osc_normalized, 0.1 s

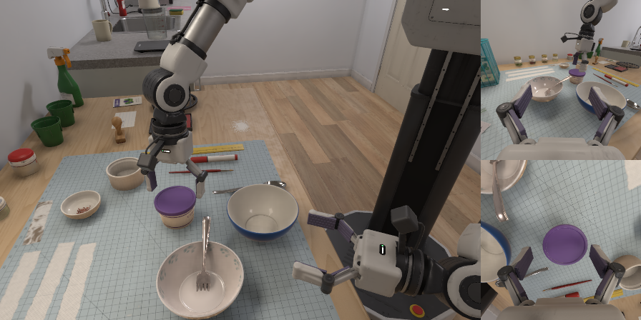R 694 -403 87, 11 5 -99, 41 -91 0, 96. L 705 -111 145, 26 -97 0, -97 -26 0, 96. Camera 1016 3 514, -66 -49 -57, -59 81 -1

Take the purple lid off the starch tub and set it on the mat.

[-0.003, -0.014, -0.020, 0.000, 0.000, 0.000, -1.00, 0.000, 0.000, 0.000, 0.000, 0.000, 0.000, -1.00]
